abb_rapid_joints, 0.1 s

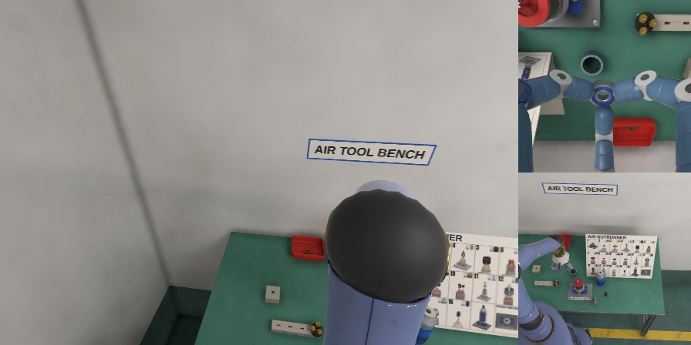R joints -4 9 -48 123 9 51 -86, 322 -227 202, 1 0 -100, 80 59 1, 20, tips 0 -19 132, 15 8 132, -15 8 133. Torso joints 540. Base. Camera 27 125 789, 83 -25 -50, -28 -96 0
MoveAbsJ [-3.8,9.0,-48.2,123.4,9.1,50.7,-86.4], vmax, fine, tool0;
g_MoveTo 19.6;
Set_thumb [0.0,-18.9,132.4];
Set_index [14.9,8.2,132.1];
Set_middle [-15.3,8.5,132.6];
Set_torso [540.1];
Set_base [0.0,0.0,0.0];

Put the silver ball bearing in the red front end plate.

MoveAbsJ [1.2,6.3,-51.2,126.1,6.2,50.0,-92.6], vmax, fine, tool0;
g_MoveTo 4.5;
Set_thumb [0.0,-12.9,129.4];
Set_index [8.4,4.7,128.2];
Set_middle [-8.8,4.5,128.2];
Set_base [0.1,0.1,0.0];
